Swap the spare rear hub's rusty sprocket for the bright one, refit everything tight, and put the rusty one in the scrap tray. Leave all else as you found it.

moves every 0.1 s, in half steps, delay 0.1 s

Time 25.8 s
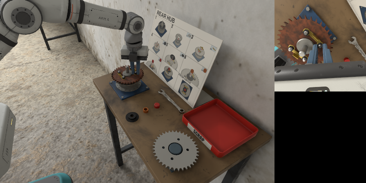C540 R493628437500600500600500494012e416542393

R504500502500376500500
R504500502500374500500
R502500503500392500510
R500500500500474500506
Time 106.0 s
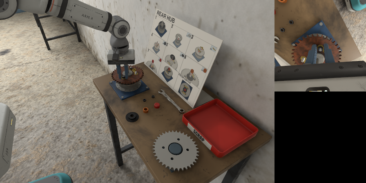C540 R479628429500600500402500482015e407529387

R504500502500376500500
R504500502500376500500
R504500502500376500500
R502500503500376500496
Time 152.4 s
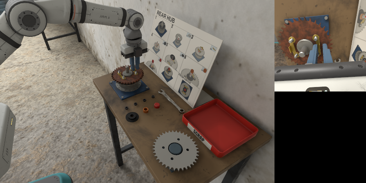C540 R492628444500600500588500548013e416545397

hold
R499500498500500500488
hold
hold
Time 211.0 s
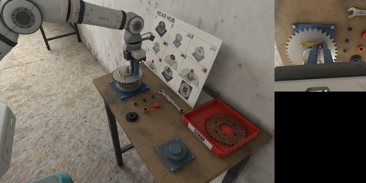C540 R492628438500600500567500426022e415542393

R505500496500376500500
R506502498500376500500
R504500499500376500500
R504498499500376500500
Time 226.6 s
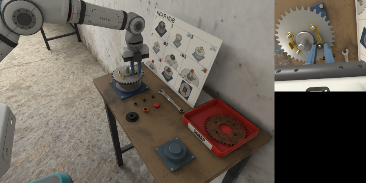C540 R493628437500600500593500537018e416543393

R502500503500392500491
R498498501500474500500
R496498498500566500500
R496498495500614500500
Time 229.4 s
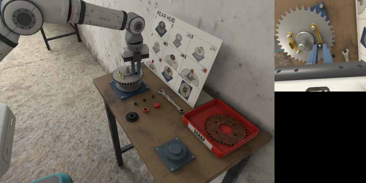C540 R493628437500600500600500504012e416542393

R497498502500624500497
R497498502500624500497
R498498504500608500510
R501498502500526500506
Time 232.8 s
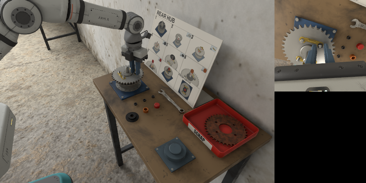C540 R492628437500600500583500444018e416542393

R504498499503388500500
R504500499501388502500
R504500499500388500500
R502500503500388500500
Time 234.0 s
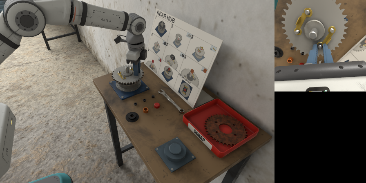C540 R494629438500600500537500593013e417544393

R500498500500508500500
R500498500500530500500
R499498498500556500500
R499498498500568500500
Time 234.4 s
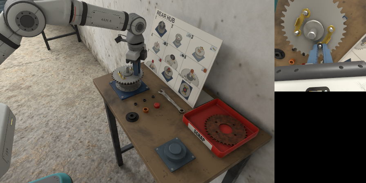C540 R494629437500600500551500586012e417544393

R499498498500566500500
R499498498500544500500
R500498500
hold
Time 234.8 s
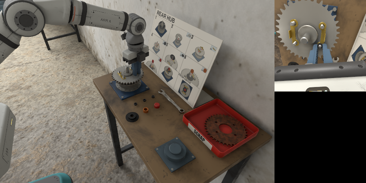C540 R494629437500600500578500562012e417544393

hold
R501498502500498500510
R501498502500494500507
R500494503500492500500
R500492503500492500496
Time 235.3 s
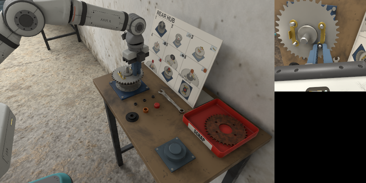C540 R494629437500600500578500563014e417544393

R497494500500502500500
R500496500502514499500
R500496500499536498500
R498496501499556498497
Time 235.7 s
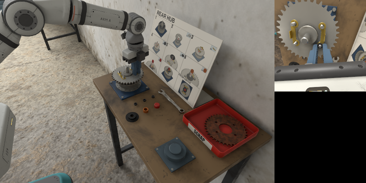C540 R494628437500600500581500559013e416543393

R497496500500566500497
R498496501502562499506
R498496501502526499500
R501496502500484500500
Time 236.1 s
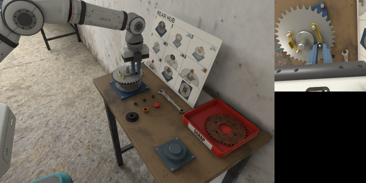C540 R493628437500600500597500524012e416543393

R501496502500444500500
R500498500500420500500
R503500500501410502500
R504502502501410502500
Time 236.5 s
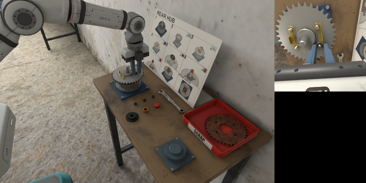C540 R494627437500600500580500559019e417543393

R501504502500422500500
R501506502500438500500
R501504502500462500500
R502504499500482500482
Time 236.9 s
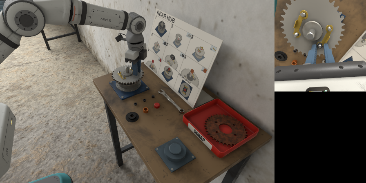C540 R494628438500600500544500590019e417544393

R499500498500498500500
R499498498500504500500
hold
R500498500502508499500
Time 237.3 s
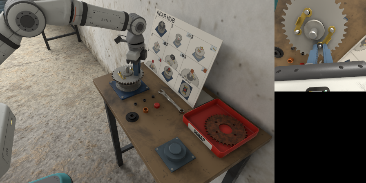C540 R494629438500600500538500592012e417544393

R500498500502530499500
R499498498500554500500
R499498498500568500500
R497498500500568500500
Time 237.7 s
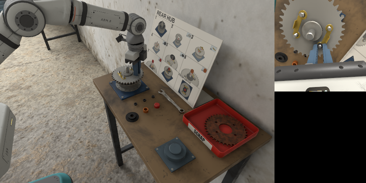C540 R494629437500600500555500583012e417544393

R497498500500546500500
hold
hold
R500498503500504500500
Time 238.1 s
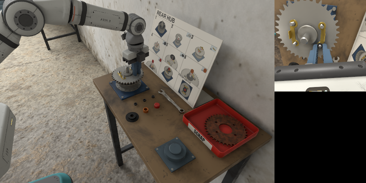C540 R494629437500600500578500562012e417543393

hold
hold
R500500500500500500500
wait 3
R500498500500498500510
R501494502500496500507
R500480500
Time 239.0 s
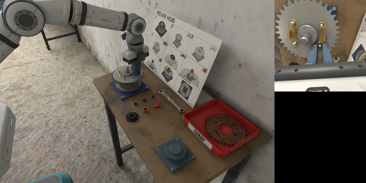C540 R494629437500600500578500563014e417543393

R498468494500500500505
R495468466500506500500
R492480436500512500500
R492498412500516500500
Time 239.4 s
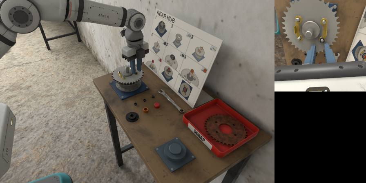C540 R493623431500600500580500560023e415538389

R491516407500518500500
R490536413500516500500
R491550424500514500500
R495556446
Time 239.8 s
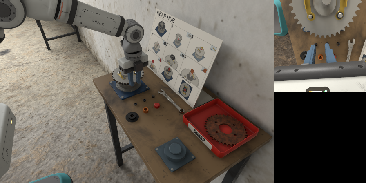C540 R491630413500600500586500551023e414532380

R498554467500504500500
R498548484
R497538492
R499520498
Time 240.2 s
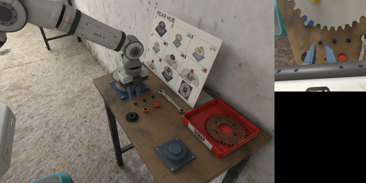C540 R491639408500600501587500549023e416534379

hold
hold
hold
R500512500500498500500
R500524500
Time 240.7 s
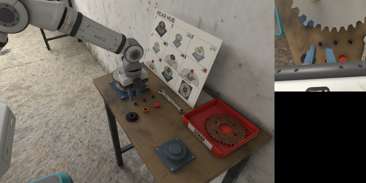C540 R491641408500600500587500549023e416535379

R500530500500498500500
R500526500
R499520498
R500514500
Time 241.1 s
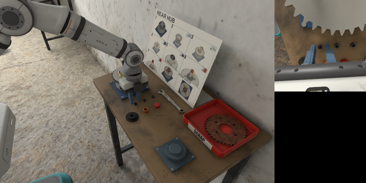C540 R491646408500600500586500550023e418537380

R500508500
hold
hold
R500500500500500500486
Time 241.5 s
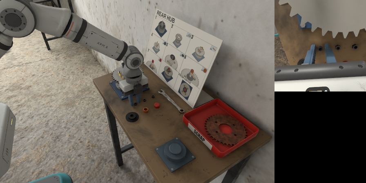C540 R491648408500600500586500550023e419538380

hold
hold
hold
hold
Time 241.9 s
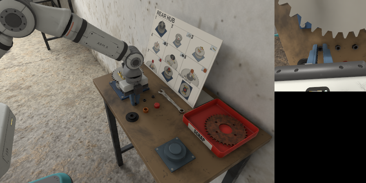C540 R491648408500600500586500550012e419538380

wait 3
R500480500
R498458501
R495430506500496500500
R490416517500492500500
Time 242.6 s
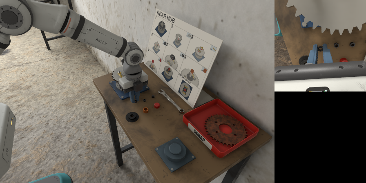C540 R491640408500600500586500551012e416535379

R481410534500486500500
R471416551498478501500
R461432569498470501500
R456448582500464500500
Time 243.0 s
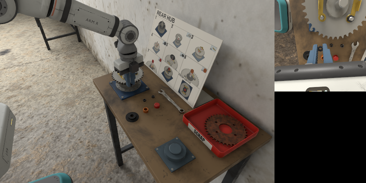C540 R485623418500600500577500563012e408528382

R451468588500462500500
R450484587501464502500
R457502576501472502500
R466514562501480502500
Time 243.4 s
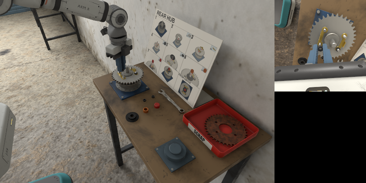C540 R476619434500600500561500579012e404527388

R479522538500488500500
R488524521
R496516508
hold
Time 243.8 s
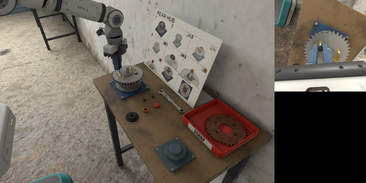C540 R472624442500600500555500584012e403529393

hold
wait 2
R499506498
R499510498
R499514498
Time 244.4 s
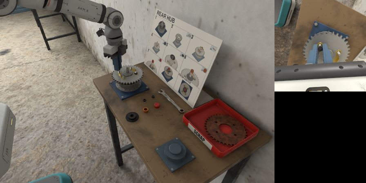C540 R472624442500600500555500584012e403529393

R500514500
R500512500
R500508500500504500500
R501502502502526499500
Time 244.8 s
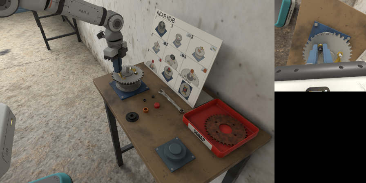C540 R472627441500600500555500583013e403530393

R502502503500552500500
R502502503500580500500
R502502503500598500500
R504502502500606500500
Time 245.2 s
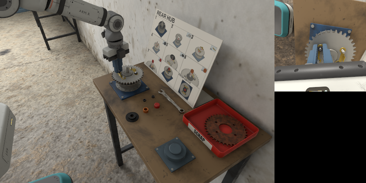C540 R472627442500600500585500553012e404530393

R504502502500608500500
R506502501500610500500
R506502501499610498500
R504502499499608498500
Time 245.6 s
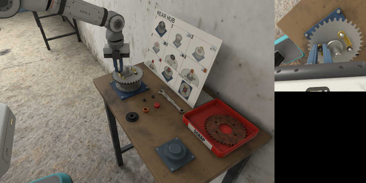C540 R473627442500600500599500488012e404530393

R504502499500606500500
R503502498500596500500
R502502499500572500510
R500502500500498500506
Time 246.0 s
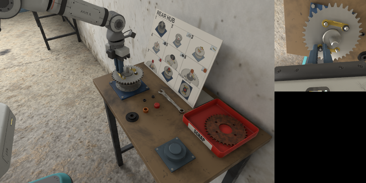C540 R474627442500600500565500424012e405531393

R498504504500424500500
R498504504500384500500
R497500502501376502500
R496498501501376502500
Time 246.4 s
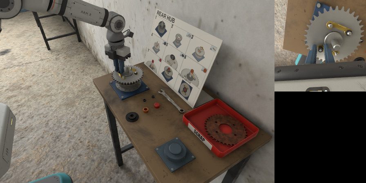C540 R474628442500600500592500461018e405531394

R494500499502376499500
R494500499502374499500
R494498499500374500500
R496498498500376500500
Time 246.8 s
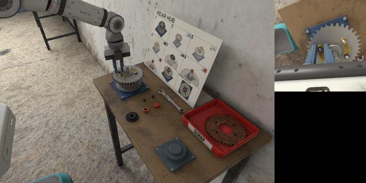C540 R473628442500600500588500548018e404530394

R496500495500392500491
R498500497500476500500
R501500502500566500500
R504500505500614500500
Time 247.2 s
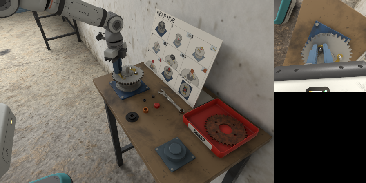C540 R472628442500600500560500580013e404530393

R505498504500624500500
R504498502500624500497
R506498501500624500497
R506498501500624500497
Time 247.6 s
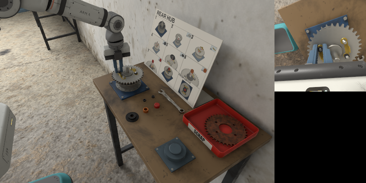C540 R473628442500600500599500516013e404530394

R504498499499624498505
R504498499499624498500
R503498498500608500510
R500498500500526500506
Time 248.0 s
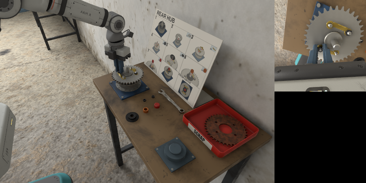C540 R474628442500600500574500433012e404531394

R500498503500436500500
R497500502500386500500
R496502501501376502500
R494500502501376502500
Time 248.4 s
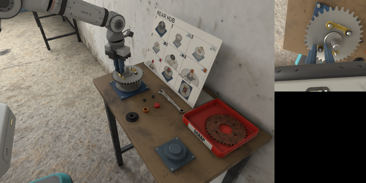C540 R474628442500600500587500451018e404531394

R494500499500376500500
R494500499500376500500
R494498499500376500500
R496498498500376500500
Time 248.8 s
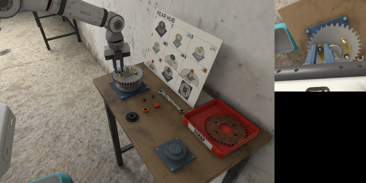C540 R473628442500600500593500537018e404530394

R496500495502392499491
R499500498500474500500
R501500502500566500500
R504498505500614500500
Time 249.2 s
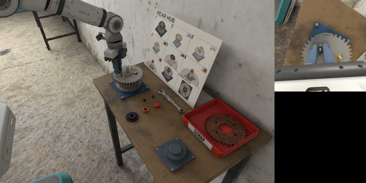C540 R472628442500600500560500580013e404530393

R505498504500624500500
R504498502500626500497
R506498501500626500497
R506498501500624500497
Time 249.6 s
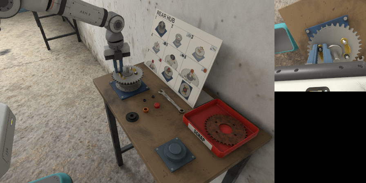C540 R473628442500600500599500516013e404530394

R504498499499624498505
R503498498499624498500
R503498498500608500510
R500498500500526500506
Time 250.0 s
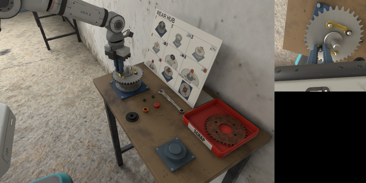C540 R474628442500600500567500426012e405531393

R497498502500436500500
R497500502501386502500
R496500501501376502500
R496500501500376500500
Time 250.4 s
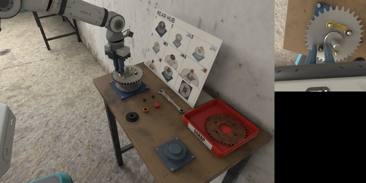C540 R474628442500600500587500451018e404531394

R494500502500376500500
R494500499500376500500
R495500496500376500500
R495500496502376499500
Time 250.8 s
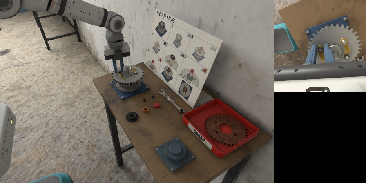C540 R473628442500600500588500547018e404530394

R498500497500392500491
R500498500500474500500
R501498502500564500500
R504498505500614500500
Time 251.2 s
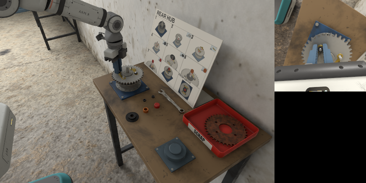C540 R472628441500600500554500584013e404530393

R505498504500626500500
R504498502500626500497
R506498501500624500497
R506498501500624500497
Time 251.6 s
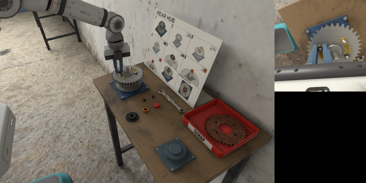C540 R473628442500600500600500504013e404530394

R504498499499624498505
R504498499499624498500
R503498498500618500500
R502498499500576500500
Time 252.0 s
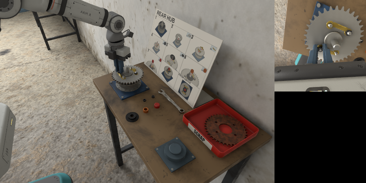C540 R474628442500600500574500433012e405531394

R500498500500530500500
hold
hold
R500498503500450500510
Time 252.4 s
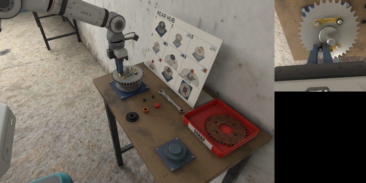C540 R474628441500600500548500412012e405531393

R498498504500400500506
R495498504501376502500
R494500502501376502500
R496500501500376500500
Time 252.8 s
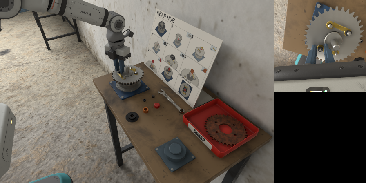C540 R474628442500600500587500451018e404531394

R496500501500376500500
R494500499500376500500
R495500496501376502500
R496500495501376502500
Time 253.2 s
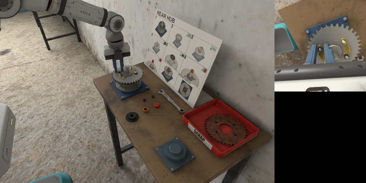C540 R473628442500600500588500547018e404530394

R498500497500392500491
R499498498502474499500
R500498503500564500500
R502500503500614500500
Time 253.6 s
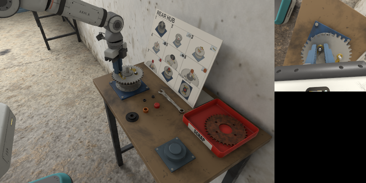C540 R472628442500600500554500584018e404530393

R505500504500624500500
R506500501500624500500
R504498499498624501500
R504500499497624500500
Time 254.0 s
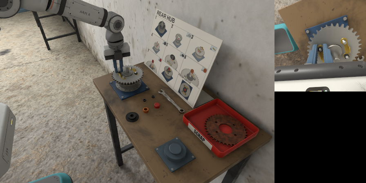C540 R473628442500600500599500516013e404530394

R504500499499624498500
R503500498499624498500
R503498498500608500510
R500498500500526500506
